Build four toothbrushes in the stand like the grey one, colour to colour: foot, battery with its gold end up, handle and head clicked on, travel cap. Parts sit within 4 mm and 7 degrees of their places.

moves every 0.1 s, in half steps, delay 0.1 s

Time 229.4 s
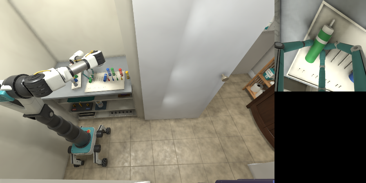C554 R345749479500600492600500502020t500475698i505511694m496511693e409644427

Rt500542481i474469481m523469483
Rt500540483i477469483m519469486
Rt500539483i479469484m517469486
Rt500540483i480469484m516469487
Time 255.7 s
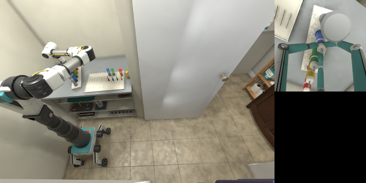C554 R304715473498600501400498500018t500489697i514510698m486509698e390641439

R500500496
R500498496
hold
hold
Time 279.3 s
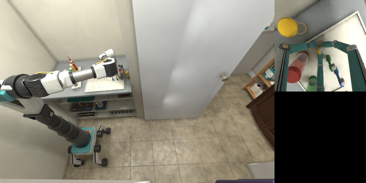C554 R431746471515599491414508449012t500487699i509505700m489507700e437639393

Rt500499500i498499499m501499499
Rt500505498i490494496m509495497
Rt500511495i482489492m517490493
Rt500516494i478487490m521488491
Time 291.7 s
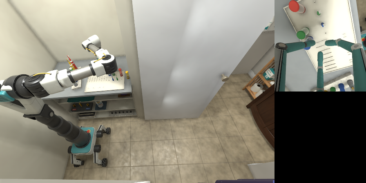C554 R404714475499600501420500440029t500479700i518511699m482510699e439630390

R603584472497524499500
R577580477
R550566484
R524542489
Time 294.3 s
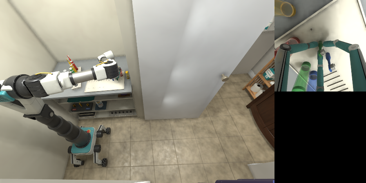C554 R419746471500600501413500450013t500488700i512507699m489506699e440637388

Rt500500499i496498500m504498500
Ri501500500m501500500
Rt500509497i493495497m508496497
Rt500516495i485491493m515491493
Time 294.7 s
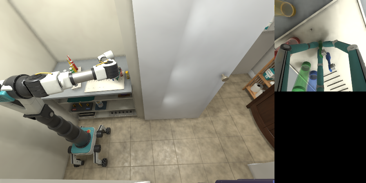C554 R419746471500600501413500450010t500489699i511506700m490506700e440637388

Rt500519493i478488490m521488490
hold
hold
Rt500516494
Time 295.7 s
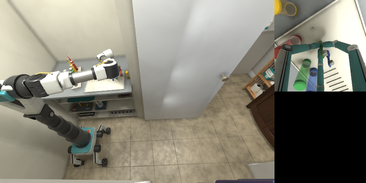C554 R419740471500600500415501448008t500492699i510506699m491506699e440636387

R425380509500458500500
R406388511499450498500
R390400514497444499500
R379412514497440499500e477484556
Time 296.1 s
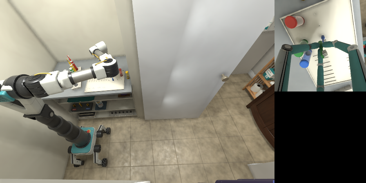C554 R405720473500600501432501426008t500492699i510506699m491506699e440632389

R373422515497438499500
R367428515498436501500
R365434516498432501500i478489491m521488490
R363438517498430501500
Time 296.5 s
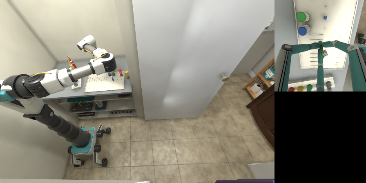C554 R384708476501600500463500407008t500492699i510507699m491506699e434630400

R361444518498430501500e447484583
R360450516498430501500
R359452517498432501500
R359456517500432500500
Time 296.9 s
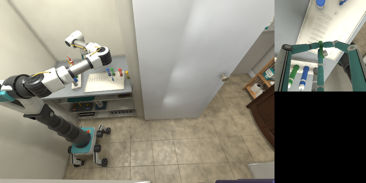C554 R361699479501600499502499400008t500492699i510507699m491506699e425627415

R356460516500434500500
R356464516500436500500
R354466516498438501500e404484580
R353472519498442501500m521489491
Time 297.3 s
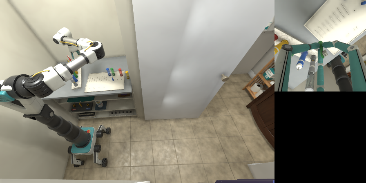C554 R341694482501600499535499406008t500492699i510507699m491506699e414626425

R352478517500446500500
R352484517500452500500
R354496516500462500500
R362510515500474500500
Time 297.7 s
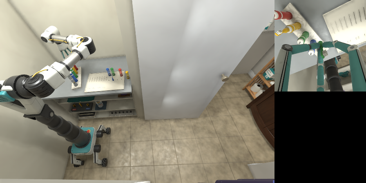C554 R317691486502600499561498421008t500492699i510507699m491506699e396624438

R394528512501484502500e412510534
R429540507e445518518
R466532502
R486520498
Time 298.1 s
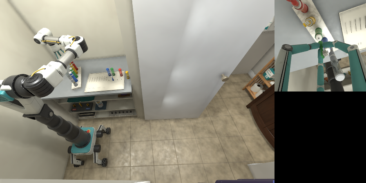C554 R300695488502600498569498427008t500492699i510507699m491506699e380625445

R497508497
hold
hold
hold
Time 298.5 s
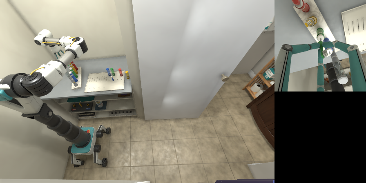C554 R299697488501600499569498427008t500492699i510507699m491506699e379627445

R497508499499498494500
R496518502497496488500
R495528502i478490490m522490490
R494528501497498493500
R497526499
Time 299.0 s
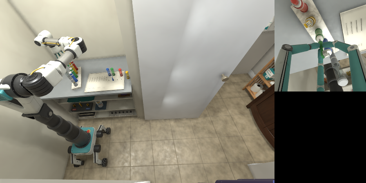C554 R299700488505600498570495428008t500492699i510507699m491507699e376627446

R498522496i479489491m521489491
R498514496
hold
hold
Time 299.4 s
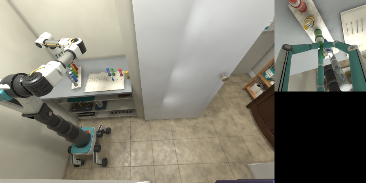C554 R299704488507600497570493429008t500493698i510508699m492507699e375629446

hold
R499510498
R499520498
R499528498
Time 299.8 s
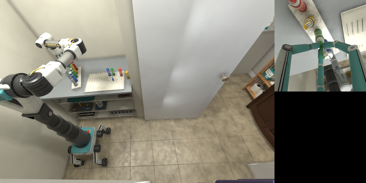C554 R299705488507600497570493429008t500493698i510508699m492507699e375630446

R498528496
R498530496
R500530496
hold
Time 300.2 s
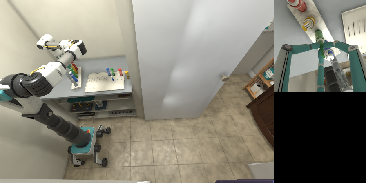C554 R299707488506600497570494429008t500493698i510508699m492507699e374632446

R500526496t500515495i480486491m519486491
R500516496
R498504496
R499492498
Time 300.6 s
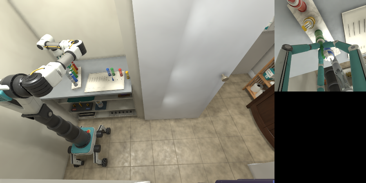C554 R299707488506600497570494429008t500493698i511507698m492507698e374632446

R499484498
R498482496
hold
hold
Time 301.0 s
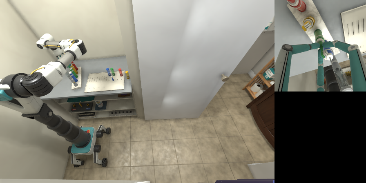C554 R299706488507600497570493429008t500493699i510507699m491506699e375631446

hold
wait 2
R497506499
R497512499
R497514499
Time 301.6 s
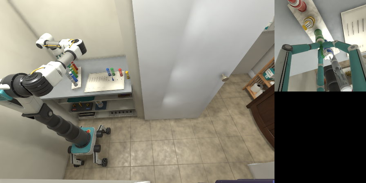C554 R299706488506600497570493429008t500492699i510507699m491506699e375631446

hold
R498500496
hold
hold
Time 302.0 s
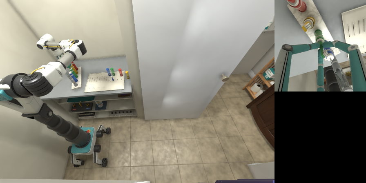C554 R299707488506600497570493429008t500493699i510507699m491506699e375632446

hold
Rt500508497i490494496m510494496
Rt500501500i500500501m500500501
Rt500499500i501500500m499500500
Rt500498500i501500500m499500500
Rt500498499i501500499m499500499
Rt500497500i502501500m498501500
Rt500490500i507504500m492504500
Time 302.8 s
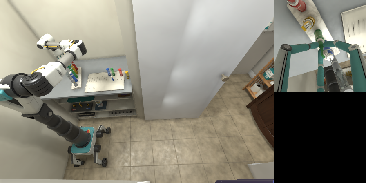C554 R299707488507600497570493429013t500490698i513508699m489508699e375632446

Rt500491501m493503500
Ri504501500
Rt500498500i500499500m499500500
Rt500499500
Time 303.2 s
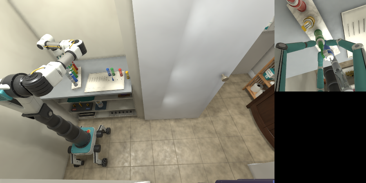C554 R299707488507600497570493429029t500479699i518510699m482511699e375632446

hold
Rm500500501
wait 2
R497464497
R499430498500502500500e502458504
R505400498500506500500
R521394493502512499500
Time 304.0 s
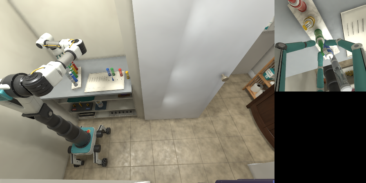C554 R299703488506600497570493428029t500479699i518510699m482511700e375629446

R553402487502524499500
R587416484503538501500
R617444479503550501500
R634470476504558500500
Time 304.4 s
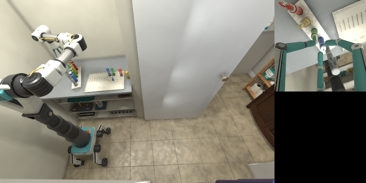C554 R308686487506600497558495419029t500479699i518510699m482511700e387620442

R639494473504564500500e622500440
R639510473504568500500e619502432
R637522474503570501500
R635534473503572501500
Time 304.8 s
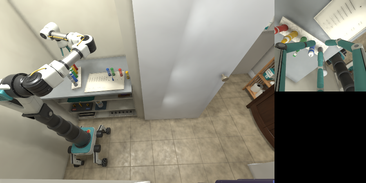C554 R332685483504600498525497403029t500479699i518510699m482511700e407620431

R633540474503574501500
R631546475503576501500
R631550475504576500500
R629554476503576501500
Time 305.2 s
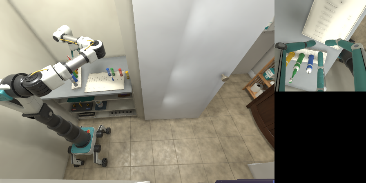C554 R354692479502600498483499401029t500479699i518510699m482511700e422625417

R627558476503574501500
R626562477503572501500e561514412
R623568476502568499500
R621570477503564501500
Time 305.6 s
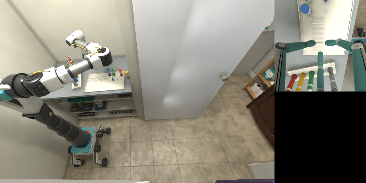C554 R376702476501600499444500417029t500479699i518510699m482511700e433627403

R617576477503560501500
R615580478503554501500
R609586480500542500500
R597590481500530500500
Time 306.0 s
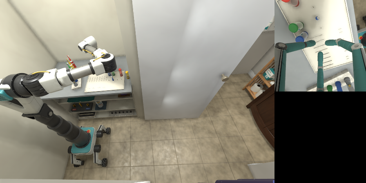C554 R395715472500600500420500441029t500479699i518510699m482511700e439630391

R572582486
R545568489502508499500
R521542493
hold
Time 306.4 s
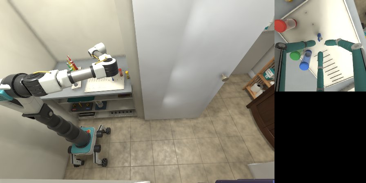C554 R407728470499600500414499449029t500479699i518510699m482511700e440633387

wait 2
R497496499
hold
R497508499
R496530500
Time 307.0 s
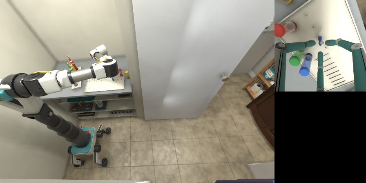C554 R408730470500600500414500449029t500479699i518510699m482511700e440633387

R496552500
R497568499e491520515
R497568499e491516515
R499558498
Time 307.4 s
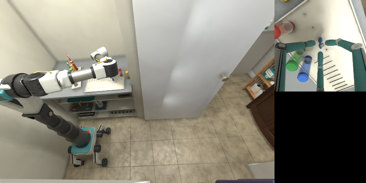C554 R408739471500600500414500449029t500479699i518510699m482511700e439636390

R499540498
hold
hold
R497500497
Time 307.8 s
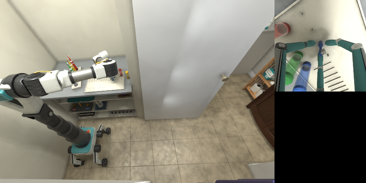C554 R408745471500600500414500449029t500479699i518510699m482511700e438637391

hold
hold
Rt500504501i497498501m505497500
hold
Rt500505500i496498500m505497500
